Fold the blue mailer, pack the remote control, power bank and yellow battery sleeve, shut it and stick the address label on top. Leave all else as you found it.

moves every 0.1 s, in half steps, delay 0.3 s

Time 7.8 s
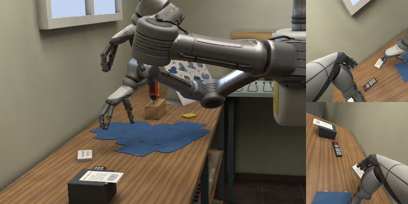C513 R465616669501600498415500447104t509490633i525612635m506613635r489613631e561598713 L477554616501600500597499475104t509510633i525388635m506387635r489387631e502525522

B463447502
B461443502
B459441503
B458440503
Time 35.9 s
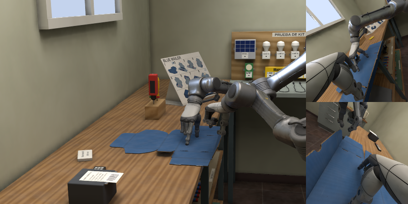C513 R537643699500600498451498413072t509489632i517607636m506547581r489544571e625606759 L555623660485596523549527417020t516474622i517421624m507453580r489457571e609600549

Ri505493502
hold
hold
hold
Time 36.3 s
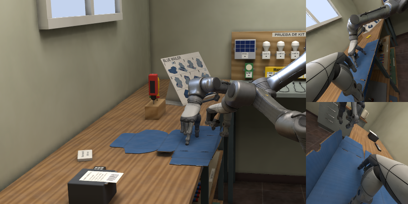C513 R537643699500600498451498413072t509489632i517607636m506547581r489544571e625606759 L557623654490598519547521414024t515477622i517421624m507453580r489457571e609593544

Ri504493502
L500502502
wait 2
Ri504494501 L502500502
hold
L500500502
hold
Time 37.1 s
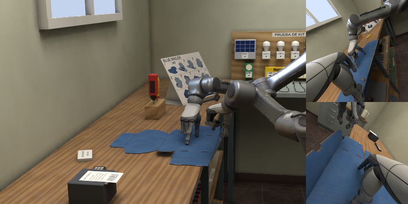C513 R537643699500600498451498413071t509489632i517607636m506547581r489544571e625606759 L557624654490598519547521414024t515477622i517421624m507453580r489457571e609593544

Ri504492502
hold
Ri504490503
hold
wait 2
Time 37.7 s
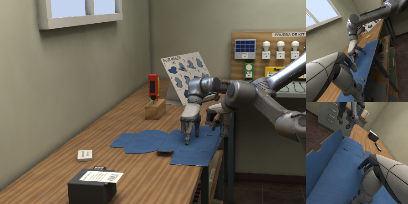C513 R537643699500600498451498413072t509489632i517608635m506547581r489544571e625606759 L557624654490598519547521414024t515477622i517421624m507453580r489457571e609593544

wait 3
Ri504491502
hold
Ri503492502
L502520500500498500500
L506554499500496500500
L509580498500494500500
L504580499500492502500
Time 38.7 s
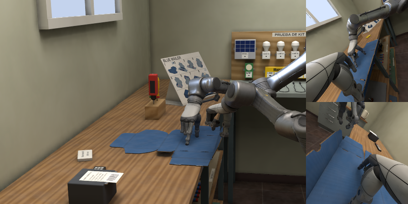C513 R537643699500600498451498413072t509489632i517607636m506547581r489544571e625606759 L557624654490598519547521414024t515477622i517421624m507453580r489457571e609593544

L493560496
L476526495
L464500499500502500500
L456486508502510500500
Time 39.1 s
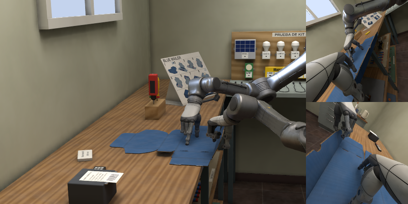C513 R537643699500600498451498413072t509489632i516607636m506547581r489544571e625606759 L558635653490598518550521416024t515477622i517421624m507453580r489457571e615602545

L454480517504518501500
L456476528505526503500
Ri504493502 L464476538505532503500
L473476546507536504500
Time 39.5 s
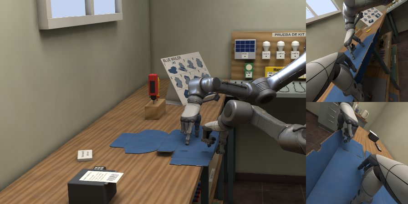C513 R538643699500600498452498413072t509489632i516607636m506547581r489544571e625606759 L552640653489598519549522415024t515477622i517421624m507453580r489457571e612601547

L486476550512536502500t500499500
L498478553512538502500
L512482553512538502500
Ri504494501 L521484551514538501500t500498500
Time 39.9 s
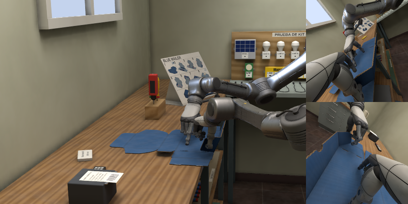C513 R537643699500600498451498413072t509489632i516607636m506547581r489544571e625606759 L544635660492597525530526408025t515478622i517421624m507453580r489457571e600590550

L533490547515534499500
L541494543515530499500
L546500538511526498500
Ri504492502 L543508529506520499500t500498499
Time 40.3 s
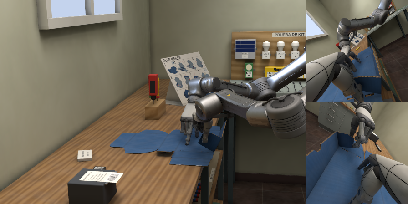C513 R537643699500600498451498413072t509489632i516607636m506547581r489544571e625606759 L546631671498594535504535406025t515478622i517421624m507453580r489457571e592585557

Ri504491502 L526500511504512499500
Ri504490503 L498484487507500497500
L471474462509488498500
L457478439506480499500
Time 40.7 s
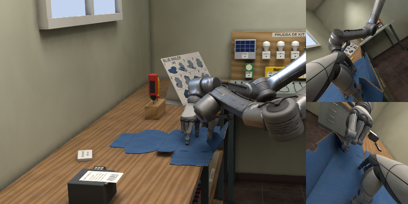C513 R537643699500600498451498413072t509489632i517608635m506547581r489544571e625606759 L555631679505591542487542410024t515477622i517421624m507453580r489457571e591589562

L452490421504478499500
L450504411502478500500t500501501
L459518406500480500500
L472530403496482499500e541492449
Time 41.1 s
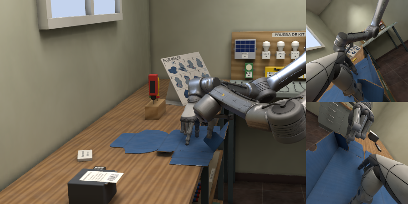C513 R537643699500600498451498413072t509489632i517607636m506547581r489544571e625606759 L552627675504589546491546412023t515476622i517421624m507453580r489457571e595588557

L484540403496482499500e543490449
L493548401494484499500
Ri504491502 L501550402494484499500
L503550403494484499500
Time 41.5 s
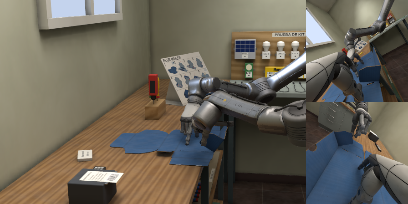C513 R537643699500600498451498413072t509489632i517607636m506547581r489544571e625606759 L543629654497588547506547412024t515477622i517421624m507453580r489457571e603587546

L503540423496488499500
L501522462
hold
L499498504498500500500
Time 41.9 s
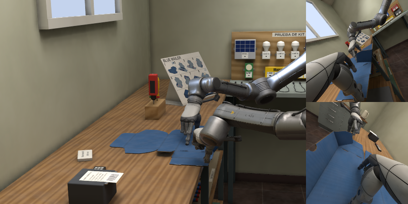C513 R537643699500600498451498413072t509489632i517607636m506547581r489544571e625606759 L542639633492590543516544412024t515477623i517421624m507453580r489457571e613586536

hold
Ri503491502
L500500502
hold
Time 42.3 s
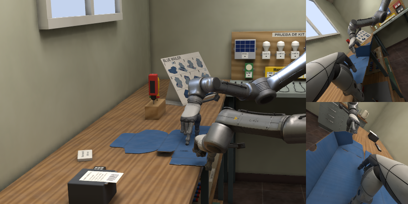C513 R537643699500600498451498413072t509489632i517607636m506547581r489544571e625606759 L542642628491590542518543412024t515477623i517421624m507453580r489457571e616586534

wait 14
L496520509
L492538519
L497534528e486520522
L500512531
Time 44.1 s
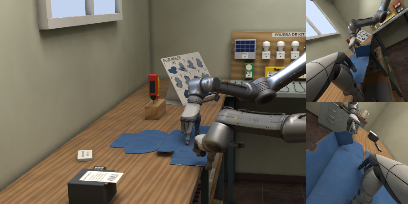C513 R538643699500600498452498412072t509489632i516607636m506547581r489544571e625606759 L542642628491591542519542411024t515477623i517421624m507453580r489457571e616586534

L503494527
L502486521
L502476511
L501468506500502500500
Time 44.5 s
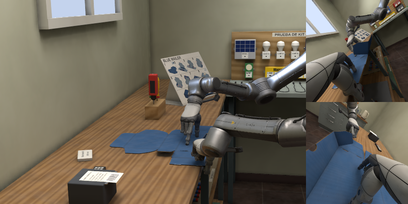C513 R538643699500600498452498412072t509489632i516607636m506547581r489544571e625606759 L541647633492591542519543411024t515477623i517421623m507453580r489457571e613590537

L500458508500504500500
L502450513500504500500
L502440521500504500500t500500499
L505436527500506500500
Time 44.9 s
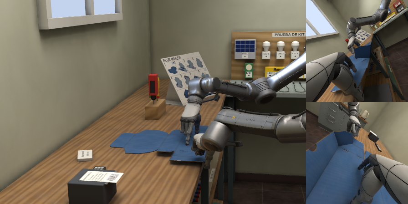C513 R538643699500600498452498412072t509489632i516607636m506547581r489544571e625606759 L541642635492591542518543411024t515477623i517421624m507453580r489457571e612587537

L506432540500508500500e472466507
L510434553500508500500
L514440566500508500500t500498500
L518450573500508500500
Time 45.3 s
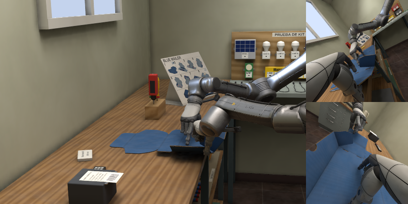C513 R538643699500600498452498412072t509489632i516607636m506547581r489544571e625606759 L542630639493591542514543411025t515478622i517421624m507453580r489457571e610582537

L521462580500508500500
L521474582500508500500t500497500
L519486579500508500500
L518494575500508500500
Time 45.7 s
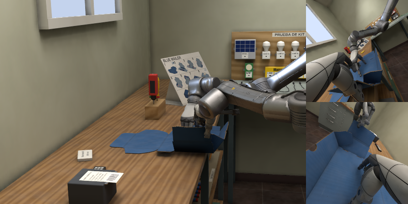C513 R538643699500600498452498412072t509489632i516607636m506547581r489544571e625606759 L545619652495591542509542410025t515478622i517421624m507453580r489457571e603577540

L517504567500508500500e471514543
L512508551500508498500r500499501e477510536
L500492510496506499500t501496500
L487472473492506498500
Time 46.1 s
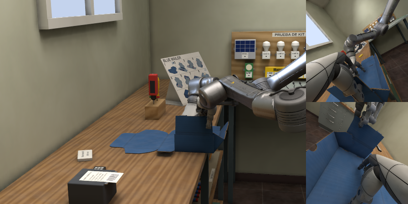C513 R538643699500600498452498412072t509489632i516607636m506547581r489544571e625606759 L549615668498591542504542409026t515479622i517421624m507453580r489457571e595578549

L478454467484504501500t501494499
L478448488473504501500
L480444508465504501500
L482446519464504499500t500499500
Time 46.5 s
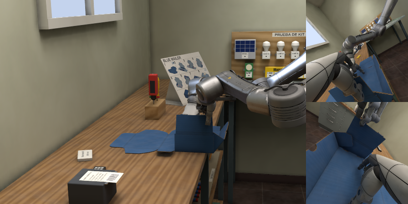C513 R538643699500600498452498412072t509489632i517607636m506547581r489544571e625606759 L549614669500592539500539408024t515477622i517421624m507453580r489456572e592576552

L489464516476504499500t500501500
L496484507490502500500t500502501
L500498500t500503501
Lt500502500
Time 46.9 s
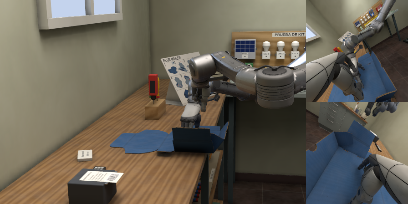C513 R538643699500600498452498412072t509489632i517607636m506547581r489544571e625606759 L545602668501599516497516401021t516474622i517421624m507453580r489456572e584564558

Lt500501500
hold
Lt500501502i500498503m500500502r500501500
Lt498508508i501489509m499499516r500502508
Lt496520512i504477512m498480541r499495534
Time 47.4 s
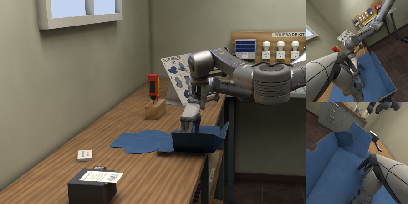C513 R538643699500600498452498412072t509489632i517607636m506547581r489544571e625606759 L545601669501599514496514401024t515477622i517421624m507453580r489456572e582561560

Lt495527509i504475508m499455550r498468554
Lt496523503i506483503m501445537r500440548
Li505493500m501458514r501441525
Lt499506498i504495499m501477501r500460505
Lm500487499r500483499
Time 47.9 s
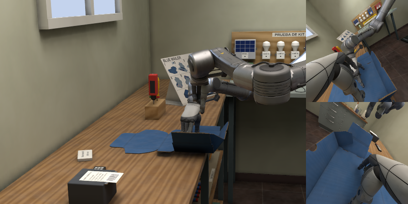C513 R538643699500600498452498412072t509489632i517607636m506547581r489544571e625606759 L545601669501599514496514401062t511496635i520398636m505436621r488452607e582561560

Lr500492499
hold
Lt500501500
hold
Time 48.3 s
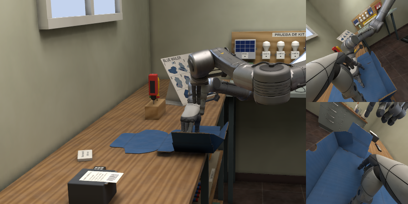C513 R538643699500600498452498412072t509489632i517607636m506547581r489544571e625606759 L545601669501599514496514401103t509509633i525389635m506391635r489390632e582561560

hold
hold
hold
hold
hold
hold
hold
hold
hold
hold
hold
hold
hold
hold
hold
hold
hold
hold
hold
hold
hold
hold
hold
hold
hold
hold
hold
hold
hold
hold
hold
hold
hold
hold
hold
Ri502491502
hold
hold
hold
hold
hold
hold
hold
hold
Ri503491502
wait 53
Ri504491502
hold
hold
hold
hold
Ri503491502
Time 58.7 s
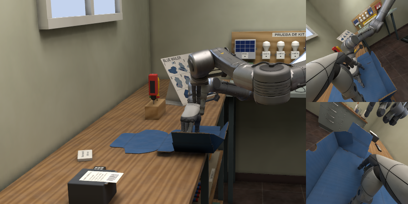C513 R538643699500600498452498412072t509489632i517607635m506547581r489544571e625606759 L545601669500599514496514401104t509510633i525388635m506387635r489387631e582561560

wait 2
L472504497502500500500t501495501i500502500m500503500r500502500
L446504493504500499500t501492501i500505500m500507500r500506500
L432506493506500499500t502489500i500508500m500510500r500509500
L432504495506502499500t502489500i500509500m500510500r500510500
L432504493506502501500t502489500i500510500m500510500r500510500
L432504493506500501500t502490500i500510500m500511500r500511500
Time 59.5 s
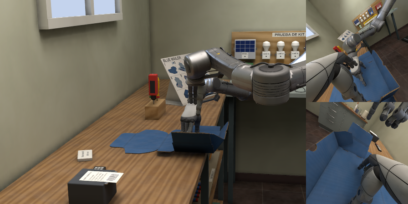C513 R538643699500600498452498412072t509489632i517607635m506547581r489544571e625606759 L539602668501599516496516401099t509506634i525391635m506390635r489389631e582562562

L433506491504500501500t502489500i500511500m500511500r500511500
L434508491504500501500t502489500i500511500m500511500r500511500e482500541
L439512490506500501500t502489500i500511500m501511500r500511500
Ri502491502 L445518487506500501500t501492500i500511500m501511500r500511500
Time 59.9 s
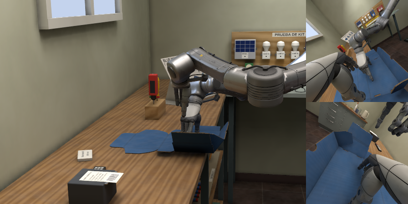C513 R538643699500600498452498412072t509489632i517607635m506547581r489544571e625606759 L527602666501598520495520402076t511494634i525402635m506402635r489401631e579565568

L456526483508500500500t500498500i500502500m500501500r500506500
L463532479510500500500t501487498i499508499m500503499r500504500
L471540474514500501500t500501500i500502500m500502500
L477546473515500499500t500501500i500501500m500501500
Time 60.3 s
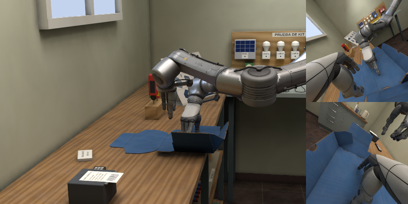C513 R538643699500600498452498412072t509489632i517607635m506547581r489544571e625606759 L513605664501597524495524403046t514479634i525417635m507418635r489417631e577566575

L481548472515500499500t500492499i500506499m500504500
L481550472512500500500t500501500i500500501m500500501
L483550472512500500500t500497500i500502500m500501500
L485552475513498498500t499506501i500497500
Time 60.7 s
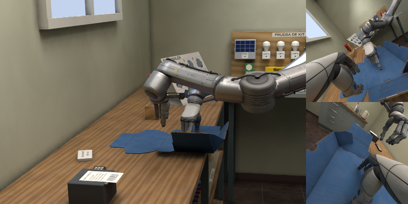C513 R538643699500600498452498412072t509489632i516607635m506547581r489544571e625606759 L507611660502595532494532405037t515475633i524422635m507420635r489420631e577571578

L493552484513500498500i500498500
L499550494510500500500
L505550503510500500500
L506550509510500500500
